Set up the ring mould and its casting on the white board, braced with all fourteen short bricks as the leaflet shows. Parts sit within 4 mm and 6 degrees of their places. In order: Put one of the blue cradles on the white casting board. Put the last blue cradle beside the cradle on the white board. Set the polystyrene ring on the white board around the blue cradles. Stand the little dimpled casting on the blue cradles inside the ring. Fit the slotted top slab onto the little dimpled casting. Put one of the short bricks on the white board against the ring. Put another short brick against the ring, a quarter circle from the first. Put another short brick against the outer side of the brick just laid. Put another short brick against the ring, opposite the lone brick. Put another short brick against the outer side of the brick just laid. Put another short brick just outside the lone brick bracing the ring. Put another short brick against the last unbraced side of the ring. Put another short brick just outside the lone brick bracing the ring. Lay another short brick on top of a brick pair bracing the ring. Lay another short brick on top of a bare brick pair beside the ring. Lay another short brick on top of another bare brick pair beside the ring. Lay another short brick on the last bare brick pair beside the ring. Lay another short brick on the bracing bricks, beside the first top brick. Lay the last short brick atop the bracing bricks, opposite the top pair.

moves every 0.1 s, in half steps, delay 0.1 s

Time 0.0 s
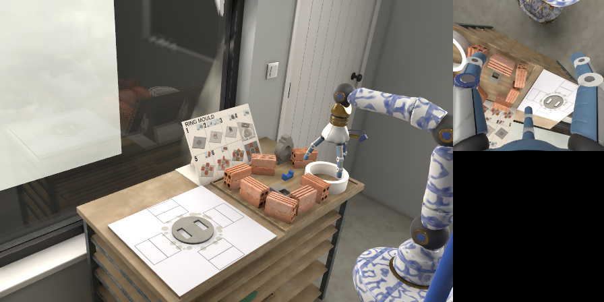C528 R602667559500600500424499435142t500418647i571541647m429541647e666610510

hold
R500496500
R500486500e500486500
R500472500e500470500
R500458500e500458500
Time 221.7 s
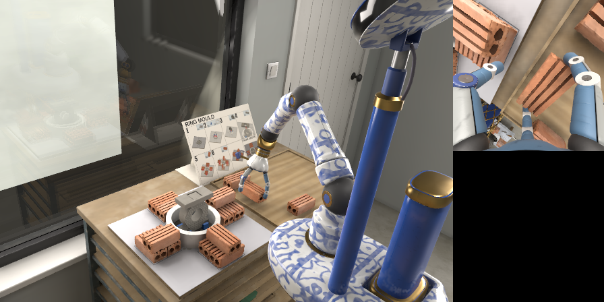C528 R538727602474594476567535566116t500446647i565533649m436532649e571612560

R496466499
R487434496
R467412490502500498500
R444410485
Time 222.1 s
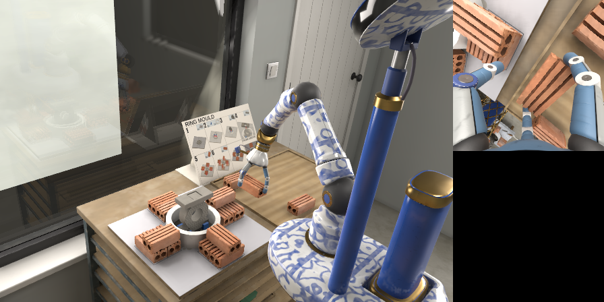C528 R536718601474594477567535565116t500446647i565533649m436532649e571609557

R416424478
R398446471500500500500
R390470469
R385486468
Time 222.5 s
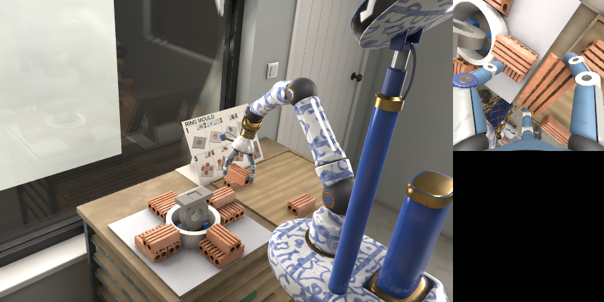C528 R521705597475594477567534566116t500446647i565533649m436532649e565603549

R383494468
R381496467
R383496466
R383496466
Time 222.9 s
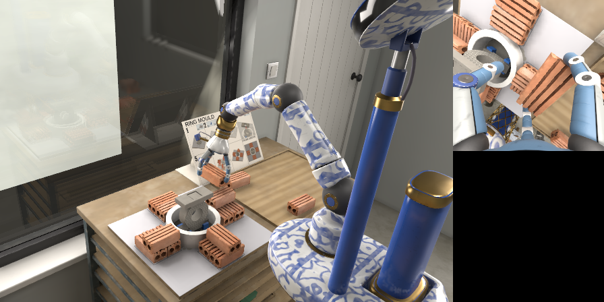C528 R493703589475594476567534565116t500446647i565533649m436532649e554607546

R383496468502502500500
R383498468
R383506468
R388516470
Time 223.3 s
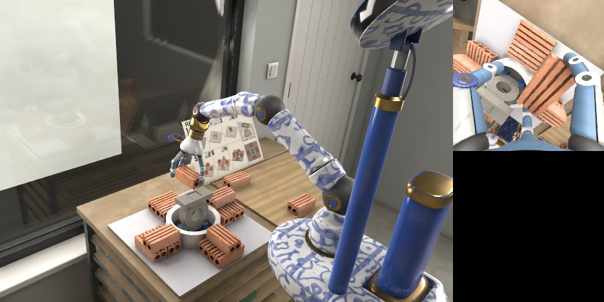C528 R469703582476594476568533565116t500446647i565533649m436532649e542617544

R405538474
R427558480
R457558490
R481546498
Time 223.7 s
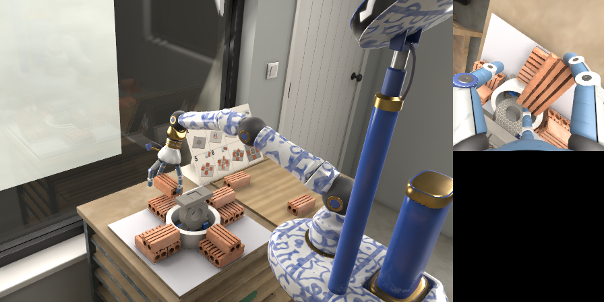C528 R450713576476594476568533565116t500446647i565533649m436532649e530636543

R498524502
R502508502
hold
hold
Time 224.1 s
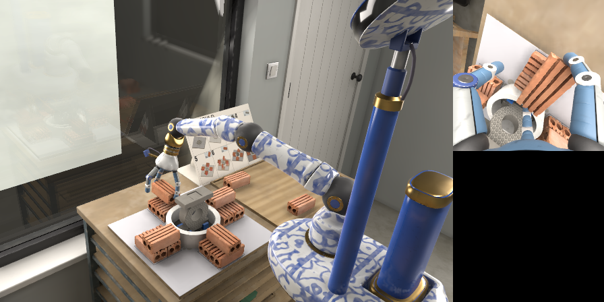C528 R449718576476594476568534565116t500446647i565533649m436532649e529641543

hold
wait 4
R507502493
R511506485500500498500
R511506484
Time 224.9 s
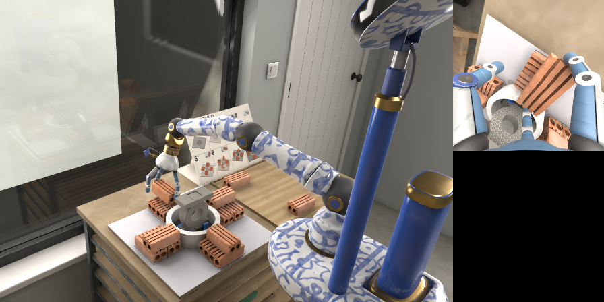C528 R450718576475594477568534565116t500446647i565533649m436532649e529640543

R508504488
R507506493
R505506495
hold
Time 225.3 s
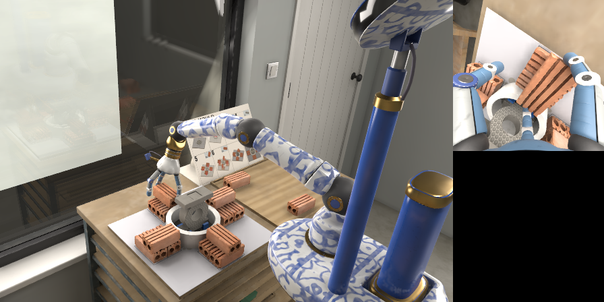C528 R451720573476594476568534565116t500446647i565533649m436532649e529637542

R500498500
hold
hold
hold
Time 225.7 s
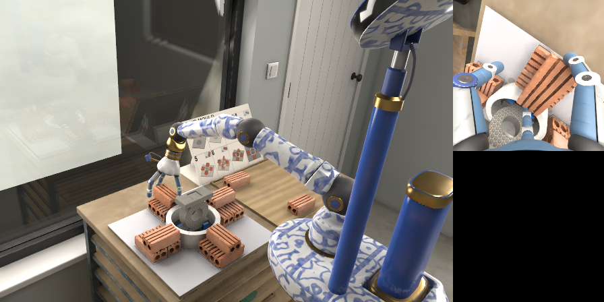C528 R451721573476594476568534565116t500446647i565533649m436532649e529637542

Ri508505498m493504499
Ri513508495m488507496
Ri516509492m485509493
R502502500i514509492m485509492
Ri508507495m490508494
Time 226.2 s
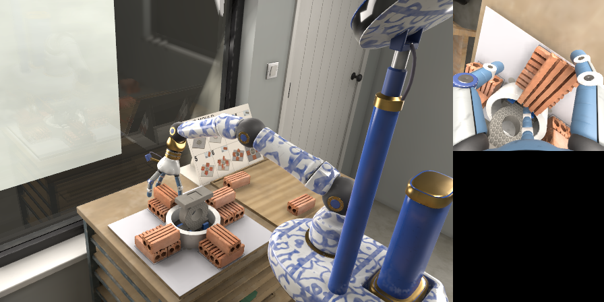C528 R452720573476594476568534565132t500446647i576539645m426539646e529637542

Ri502505498m497505497
hold
Rm502501500
Ri499500500
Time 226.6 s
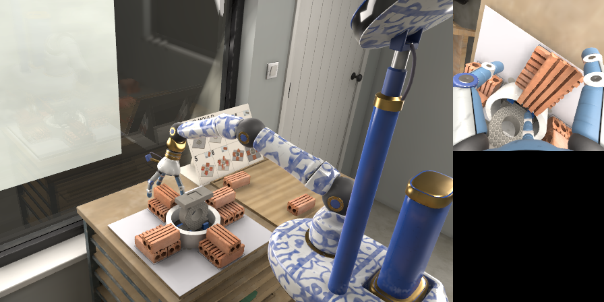C528 R452721573476594477568533565142t500446647i582546641m418546641e529637542

Ri499500500
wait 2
R503482504
R512466510500498500500
R536460525500488500500
R562466543500476498500
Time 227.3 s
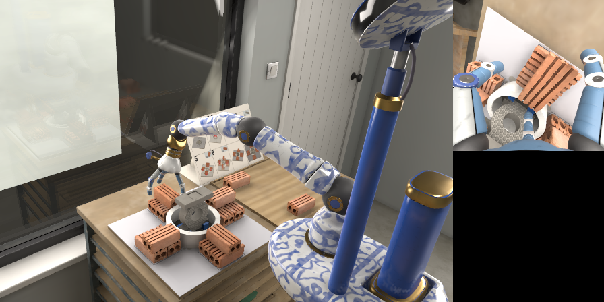C528 R453717574476594477568533566142t500446647i581546641m419546641e530635542

R581480557502460498500
R592494563505448495500
R597504566505442495500
R599510566505442497500
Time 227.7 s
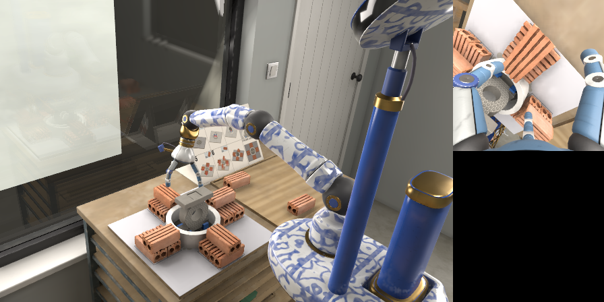C528 R468713585484595473549531582142t500446647i581546641m419547641e536632548

R599512568505442497500
R599510568505442497500
R599512568505444497500
R597512568506444499500
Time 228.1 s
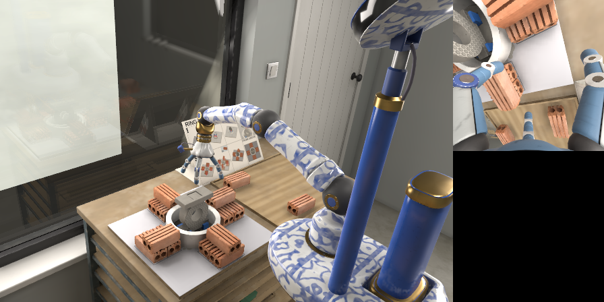C528 R486715597495596473516527595142t500446647i581546641m419547641e543634556

R597512566506444501500
R595510567506444501500
R595512569506444501500
R593514569506446501500
